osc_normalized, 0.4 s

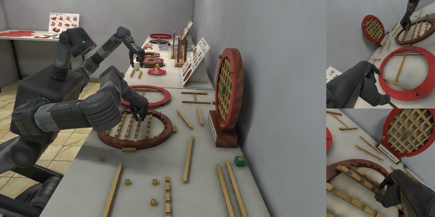R 479 -26 54, 5 -1 -100, 100 -1 5, 1, tips 16 34 124, 16 56 125, 6 45 63, -10 43 56, -22 41 51. L 401 479 153, 13 -12 -98, -75 64 -18, 41, tips 15 -8 124, 15 -85 126, 6 -44 74, -10 -40 66, -21 -39 60. Base. Camera 593 -975 547, -1 91 -42, 100 3 4

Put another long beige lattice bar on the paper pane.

[-0.007, 0.001, -0.056, 0.000, 0.000, 0.000, 1.00, 0.000, 0.000, 0.000, 0.000, 0.000, 0.000, 0.000, 0.000, 0.000, 0.000, 0.000, 0.000, 0.000, 0.000, 0.000, 0.000, 0.000, 0.000, 0.000, 0.000, 0.000, 0.15, 0.000, 0.000, 0.000, 0.000, 0.000, 0.000, 0.000, 0.000, 0.000, 0.000, 0.000, 0.000, 0.000, 0.000, 0.000, 0.000, 0.000, 0.000]
